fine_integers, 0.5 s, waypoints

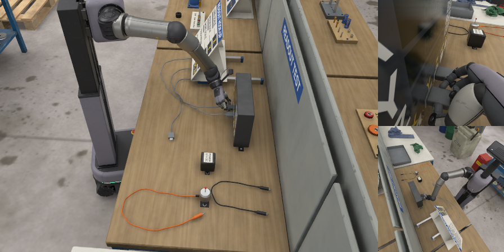R 574 -357 55, 62 -23 -75, -41 -91 -6, 13, tips 8 22 90, 14 57 93, 5 38 53, -8 36 47. Base. Camera 190 -1521 1135, 11 70 -71, 99 -15 0
57407,-35741,5518,27848,-6280,10707,1288,782,2195,9027,1401,5705,9298,497,3779,5336,-825,3577,4683,0,0,0

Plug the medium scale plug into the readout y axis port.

56808,-35635,5462,27838,-5059,10547,0,1622,4168,8078,1813,3716,8100,504,3692,5356,-822,3533,4717,29,5,3
